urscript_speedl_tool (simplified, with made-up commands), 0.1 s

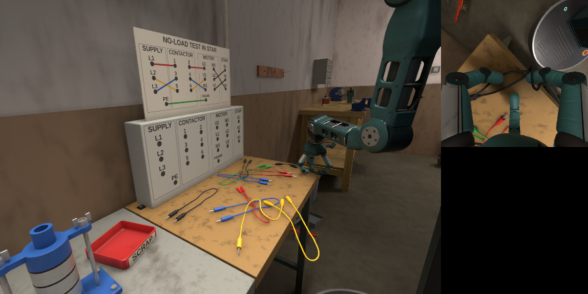R 399 378 859, 0 100 0, -30 0 -95, 42, tips 0 -29 137, 26 15 136, -24 14 136. Base. Camera 381, -1 27 96, 100 4 0

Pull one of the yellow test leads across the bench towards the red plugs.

speedl(in_tool([0.000, -0.001, -0.060, 0.00, 0.00, 0.00]), a=5)
rq_move(228)
set_thumb([0.000, 0.046, -0.017])
set_index([-0.051, -0.031, -0.030])
set_middle([0.039, -0.026, -0.033])
set_base([0.000, 0.000, 0.00])
